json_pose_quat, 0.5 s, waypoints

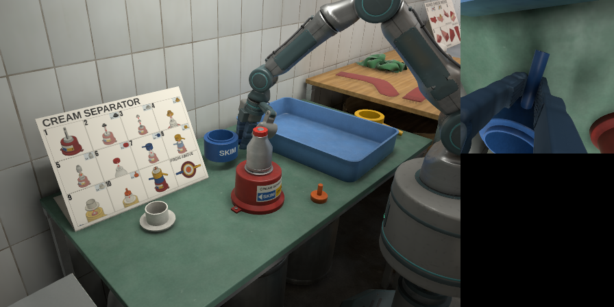R 644 130 54, 23 7 -97, -85 50 -17, 17. Base. Camera 36 1102 637, 50 -73 -47, -83 -56 0
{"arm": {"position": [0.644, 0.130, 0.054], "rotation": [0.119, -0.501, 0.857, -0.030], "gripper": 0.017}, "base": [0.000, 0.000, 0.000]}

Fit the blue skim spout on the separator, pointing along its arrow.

{"arm": {"position": [0.623, 0.162, 0.139], "rotation": [0.103, -0.212, 0.970, -0.062], "gripper": 0.000}}
